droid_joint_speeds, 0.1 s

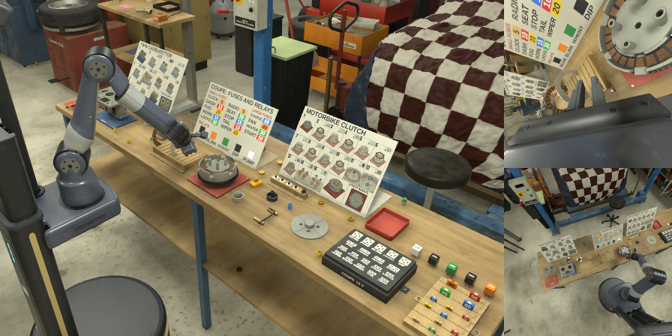R joints 36 29 107 66 48 -57, 490 -129 142, 61 39 -69, -24 -74 -63, 15. Torso joints 528. Base. Camera -509 -1438 1099, 60 59 -55, 70 -72 0

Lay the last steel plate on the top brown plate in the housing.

[-0.55, -0.19, -0.19, -1.07, -0.22, 1.00, 0.87, 0.000, 0.000, 0.000, 0.00]
